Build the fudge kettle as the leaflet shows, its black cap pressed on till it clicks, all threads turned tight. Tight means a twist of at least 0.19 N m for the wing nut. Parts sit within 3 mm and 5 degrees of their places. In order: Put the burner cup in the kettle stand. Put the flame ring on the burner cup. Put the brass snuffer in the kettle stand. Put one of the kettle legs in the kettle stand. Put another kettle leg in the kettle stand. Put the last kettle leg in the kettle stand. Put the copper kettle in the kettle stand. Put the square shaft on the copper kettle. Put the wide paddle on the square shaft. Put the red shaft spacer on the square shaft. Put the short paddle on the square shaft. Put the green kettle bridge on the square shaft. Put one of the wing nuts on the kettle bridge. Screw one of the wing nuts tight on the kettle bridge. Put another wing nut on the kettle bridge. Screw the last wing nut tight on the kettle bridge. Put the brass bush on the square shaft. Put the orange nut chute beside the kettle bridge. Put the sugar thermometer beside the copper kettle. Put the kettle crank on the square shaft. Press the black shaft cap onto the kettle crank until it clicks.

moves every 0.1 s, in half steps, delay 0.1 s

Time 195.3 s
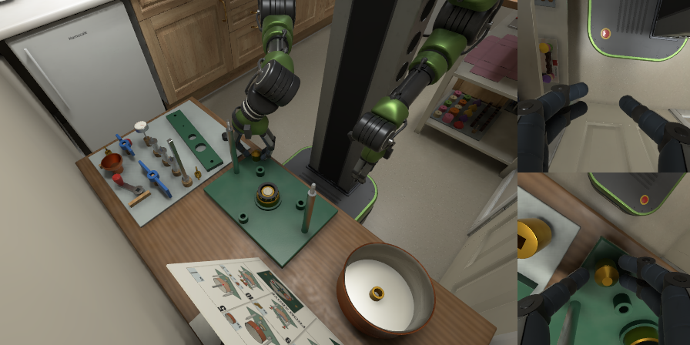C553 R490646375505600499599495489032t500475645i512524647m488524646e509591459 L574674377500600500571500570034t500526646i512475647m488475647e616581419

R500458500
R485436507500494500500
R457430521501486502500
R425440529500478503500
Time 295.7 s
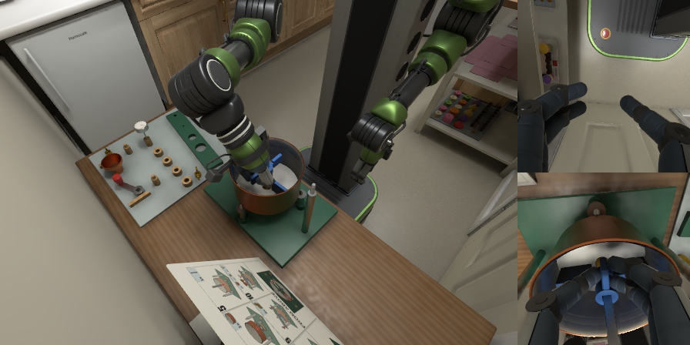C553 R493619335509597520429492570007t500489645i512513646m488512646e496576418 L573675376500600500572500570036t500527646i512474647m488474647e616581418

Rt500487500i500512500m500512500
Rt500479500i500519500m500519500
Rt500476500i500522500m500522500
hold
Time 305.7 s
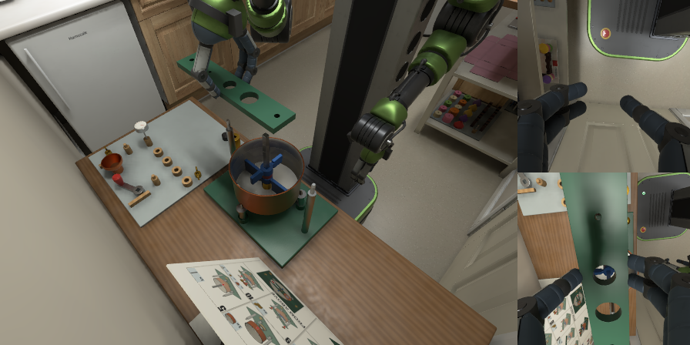C553 R484577354500600500573500569046t500469645i512532647m488532646e504582428 L573675376500600500572500570036t500527646i512474647m488474647e616581418

R588546421500500500500
R564562443
R537574469
R512576490
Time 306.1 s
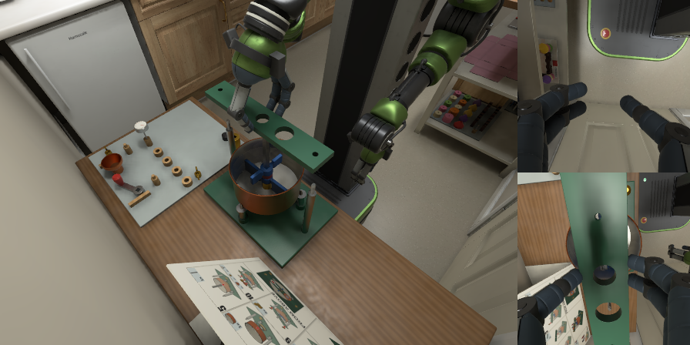C553 R498586341499600501573500569046t500469645i512532647m488532646e509580423 L573675376500600500572500570036t500527646i512474647m488474647e616581418

R501568502
R498544504
hold
R500504503
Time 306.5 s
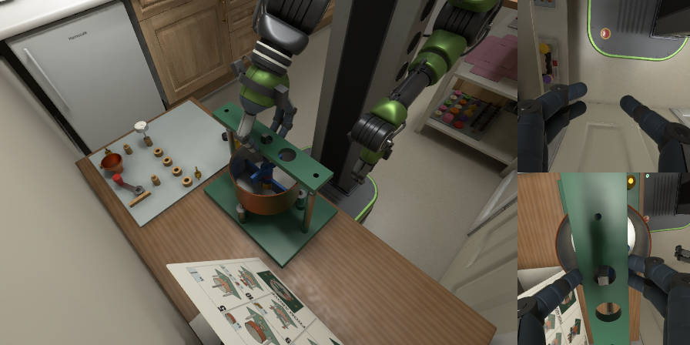C553 R499597341500600500573500569046t500469645i512532647m488532646e510582428 L573675376500600500572500570036t500527646i512474647m488474647e616581418

hold
hold
hold
R500502503
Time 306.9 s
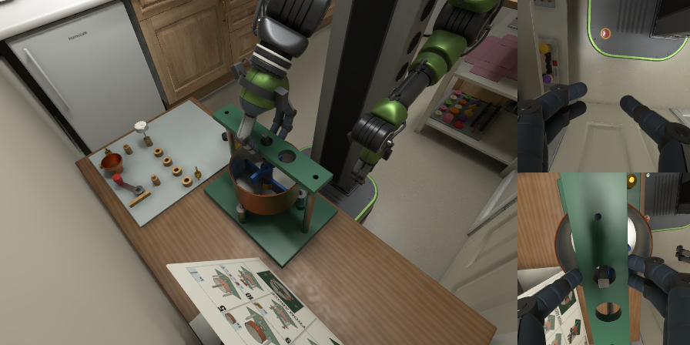C553 R499597340500600500573500569046t500469645i512532647m488532646e510582429 L573675376500600500572500570036t500527646i512474647m488474647e616581418

R500506503502500499500
R500510503
R500506503
R500506503
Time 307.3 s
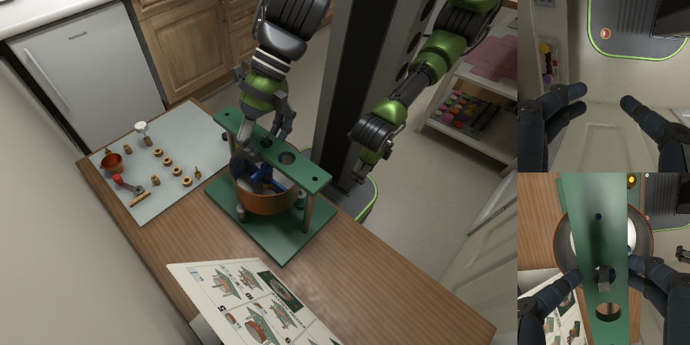C553 R499599340500600501573499569046t500469645i512532647m488532646e510583429 L573675376500600500572500570036t500527646i512474647m488474647e616581418

R500506503
R500508503
R501510504
hold
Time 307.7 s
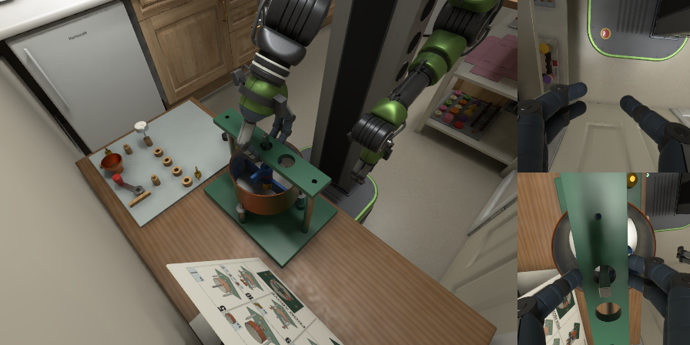C553 R499601340500600501573499569046t500469645i512532647m488532646e510583429 L573675376500600500572500570036t500527646i512474647m488474647e616581418

hold
hold
hold
R501510502501498502500
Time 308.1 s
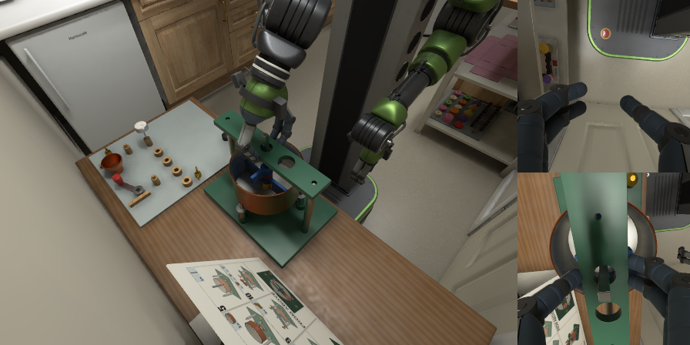C553 R499602341500600501573499569046t500469645i512532647m488532646e510583430 L573675376500600500572500570036t500527646i512474647m488474647e616581418

R501522502
R501530502
R500524503501500502500
R500514503
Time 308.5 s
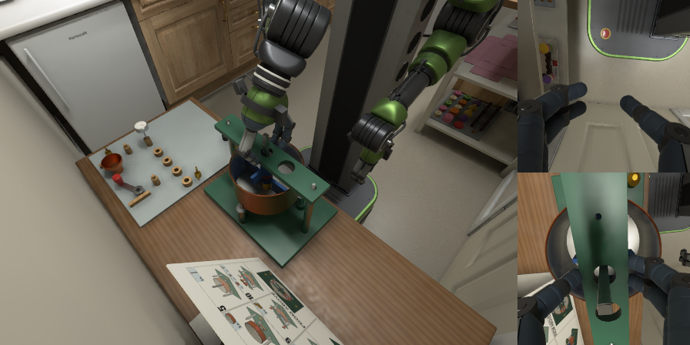C553 R499606340500600502572499569046t500469645i512532647m488532647e510584431 L573675376500600500572500570036t500527646i512474647m488474647e616581418

hold
hold
hold
hold
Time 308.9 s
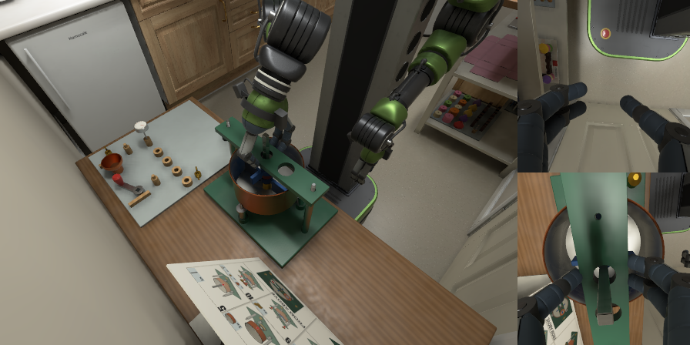C553 R499607340499600502572499569046t500469645i512532647m488532646e510584431 L573675376500600500572500570036t500527646i512474647m488474647e616581418

R500500503t500509499i500492499m500492499
Rt500499500i500499500m500499500
Rt500498500i500501500m500501500
Rt500498500i500503500m500503500
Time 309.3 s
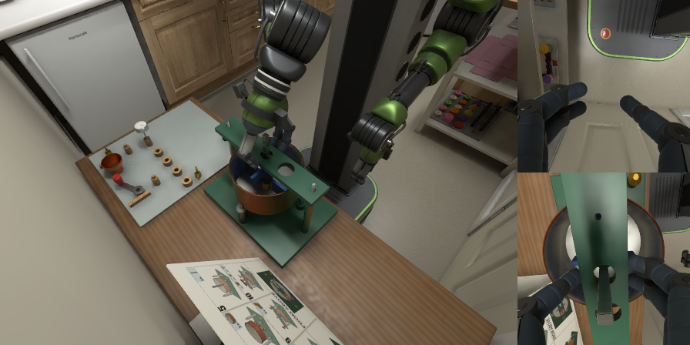C553 R499607340499600502572499569049t500467645i512533647m488533647e510584431 L573675376500600500572500570036t500527646i512474647m488474647e616581418

Rt500497500i500504500m500504500
Rt500497500i500504500m500504500
Rt500497500
hold
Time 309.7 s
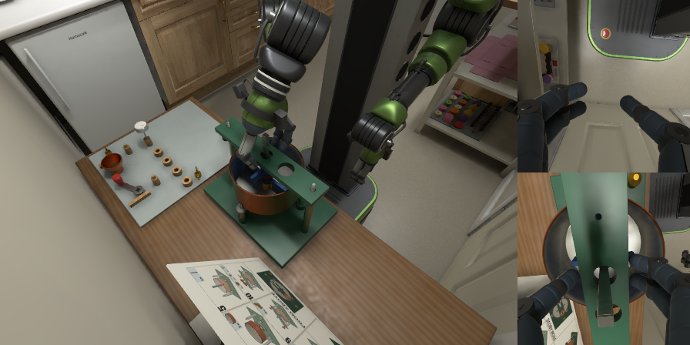C553 R499607340499600502572499569056t500464645i512537647m488537647e510584431 L573675376500600500572500570036t500527646i512474647m488474647e616581418

R498484504t500498500
R492458506498504501500
R469438516498510501500
R435438531499522498500
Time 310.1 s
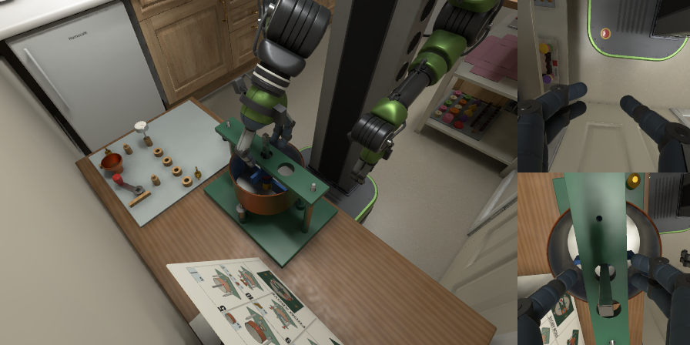C553 R498604341499600502573499568058t500462645i512537647m488537647e510583431 L573675376500600500572500570036t500527646i512474647m488474647e616581418

R405450546499532498500
R388466553499538498500
R380482557500540500500
R380496557500542500500
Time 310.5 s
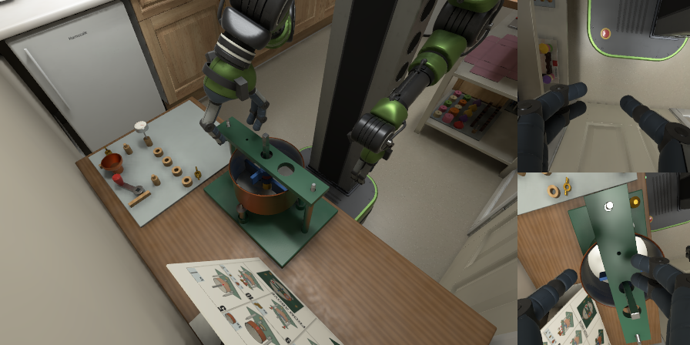C553 R482596348500600501584499554059t500462645i512537647m488537647e506583431 L573675376500600500572500570036t500527646i512474647m488474647e616581418

R383514557500542500500
R386532554498542501500
R398556550498536501500
R413580542500530503500
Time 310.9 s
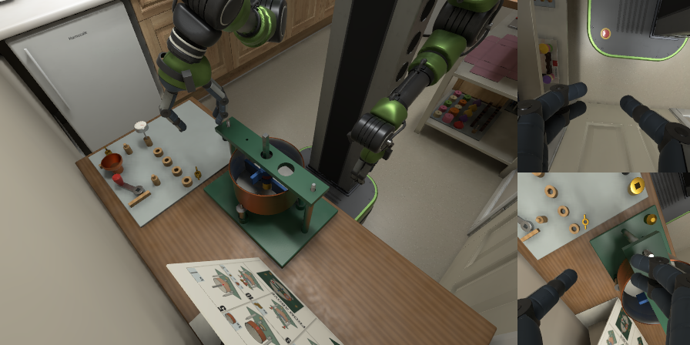C553 R462599357501600500595499532059t500462645i512537647m488537647e500584434 L573675376500600500572500570036t500527646i512474647m488474647e616581418

R436602533500522503500
R458618522498516501500
R479626512
R492630506
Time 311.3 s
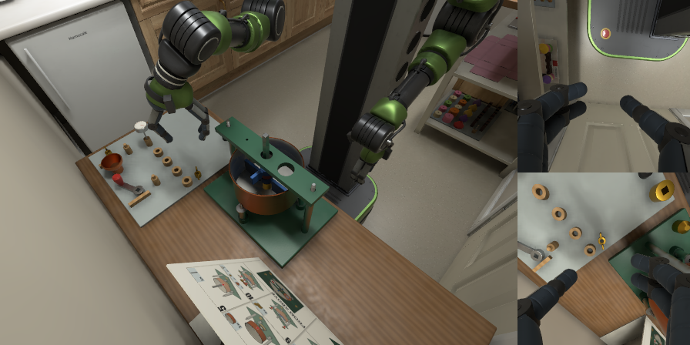C553 R451616362501600500598499519059t500462645i512537647m488537647e498587441 L573675376500600500572500570036t500527646i512474647m488474647e616581418

R498622504
R501606504
R501576502
R503542503
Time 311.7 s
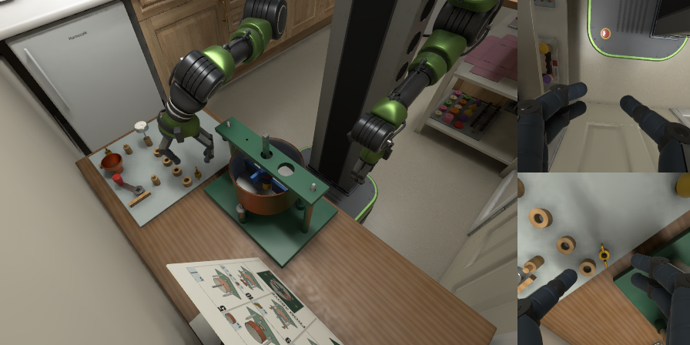C553 R450637362501600500598499518059t500462645i512537647m488537647e500588445 L573675376500600500572500570036t500527646i512474647m488474647e616581418

hold
hold
hold
hold
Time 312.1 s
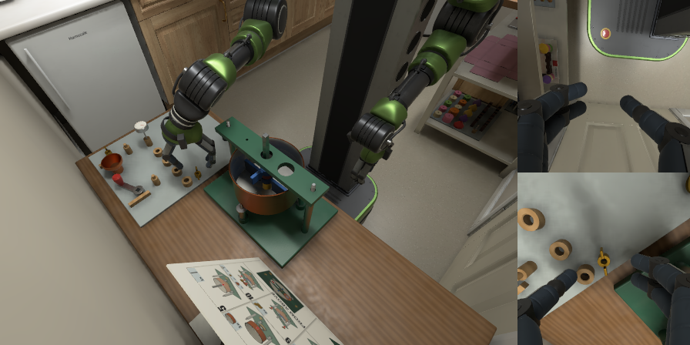C553 R451640363500600500598500519059t500462645i512537647m488537647e500588446 L573675376500600500572500570036t500527646i512474647m488474647e616581418

R500500500t500508500i500492500m500492500
R500502500t500512500i500488500m500488500
R500504500t500512500i500488500m500488500
R501506502t500511500i500487500m500488500
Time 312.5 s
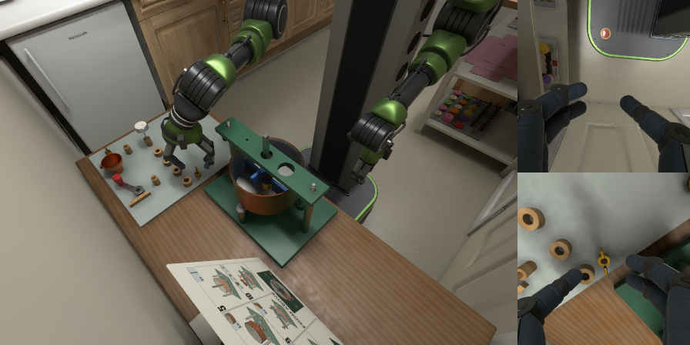C553 R451641362500600500598500519043t500470645i512530647m488530647e500588446 L573675376500600500572500570036t500527646i512474647m488474647e616581418

R503506500t500511500i500487500m500488500
R503506500t500503499i500497499m500497499
R503504500501500502500t500515495i500488496m500488496
R501504502t500504501i500496500m500496500
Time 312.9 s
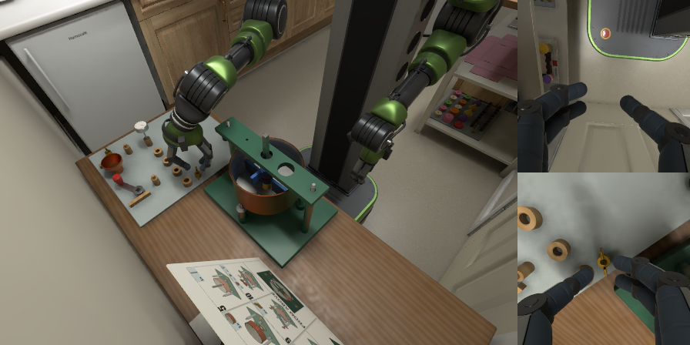C553 R451642362500600500598500518022t500480645i512519646m488520646e500588446 L573675376500600500572500570036t500527646i512474647m488474647e616581418

R501504502t500511497i500490498m500490498
R501506502t500497503i500501502m500501502
R503506500t500506498i500495499m500496499
R503508500t500496502i500503501m500503501
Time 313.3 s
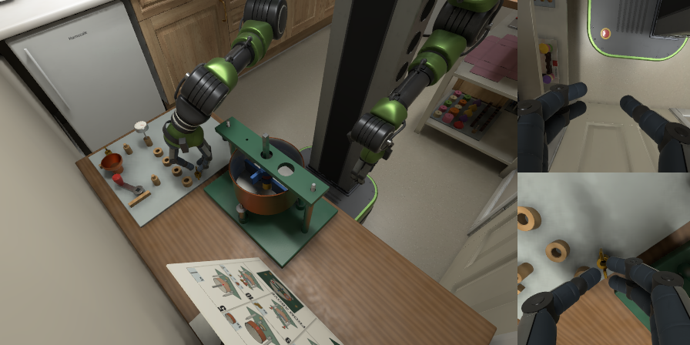C553 R451643362500600500598500518008t500487644i512512646m488513646e500588446 L573675376500600500572500570036t500527646i512474647m488474647e616581418

R501518502t500497501m500502501
R501530502t500495502
R500526503i500502501
R501514502
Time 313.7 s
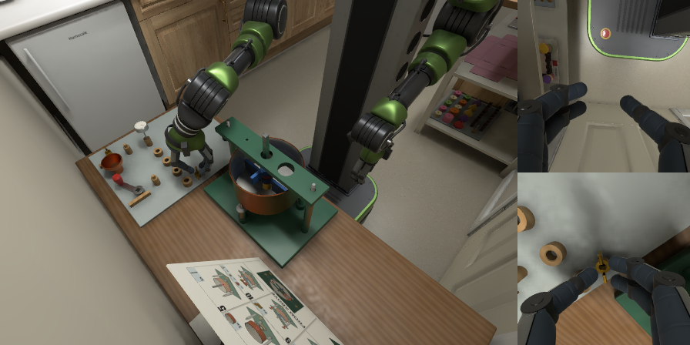C553 R451646362500600500598500518013t500485645i512514646m488515646e500588445 L573675376500600500572500570036t500527646i512474647m488474647e616581418

hold
hold
hold
Rt500504500i500495500m500496500
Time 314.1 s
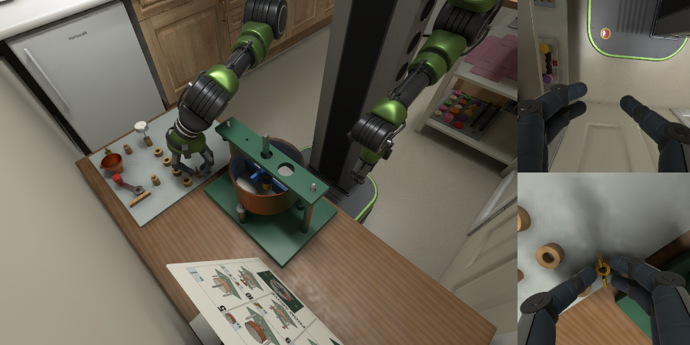C553 R451648362500600500598500519014t500484646i512515647m488515647e500588445 L573675376500600500572500570036t500527646i512474647m488474647e616581418

Rt500505500m500495500
Rt500505500i500494500m500495500
Rt500505500i500494500m500495500
Rt500505500i500494500m500495500
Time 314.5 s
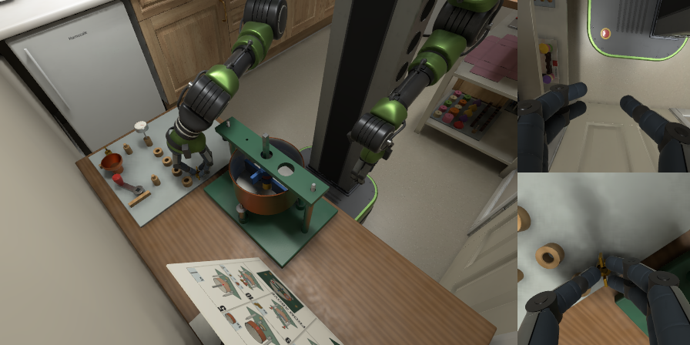C553 R451648362500600500598500519004t500489646i512510647m488510647e500588445 L573675376500600500572500570036t500527646i512474647m488474647e616581418

Rt500505500m500495500
Rt500503499i500497499m500498499
Rt500508496i500494497m500494497
Rt500513492i500490494m500491495
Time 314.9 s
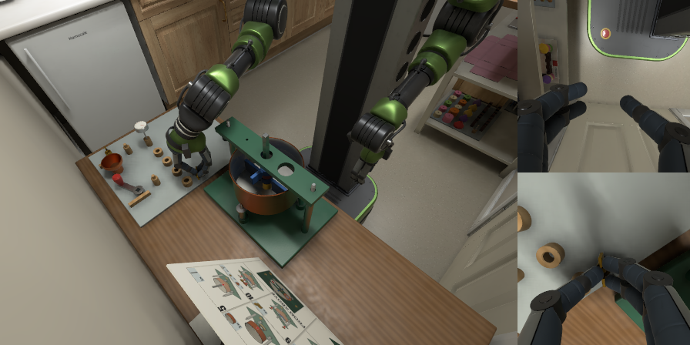C553 R451647362500600500598500518000t500491646i512507647m488508647e500588445 L573675376500600500572500570036t500527646i512474647m488474647e616581418

Rt500514492i500489494m500490495
hold
hold
hold
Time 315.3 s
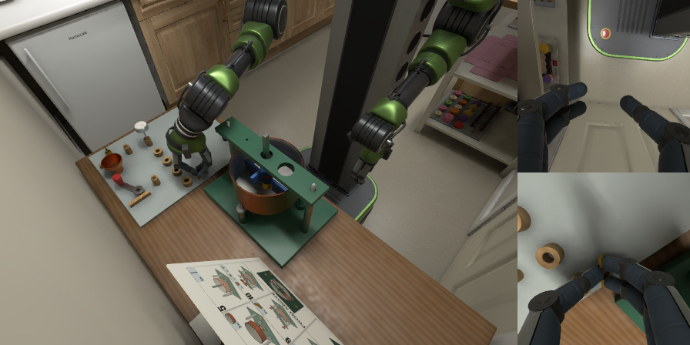C553 R451648362500600500598500519000t500491645i512507646m488507646e500588445 L573675376500600500572500570036t500527646i512474647m488474647e616581418

hold
R500496503
R500474503
R501446502
